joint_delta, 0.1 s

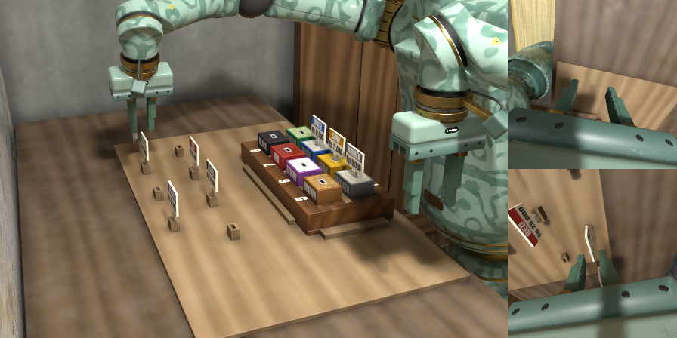R joints 120 23 -112 59 -120 113 -94, 665 -276 115, 0 -26 -97, 100 -2 1, 22. L joints 122 69 -88 133 149 -122 16, 393 265 159, 0 1 -100, 100 -2 0, 45. Torso joints 210. Base. Camera 865 855 541, -32 -85 -42, -93 36 -1

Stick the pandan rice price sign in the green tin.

R493500501500499494505500 B500500500
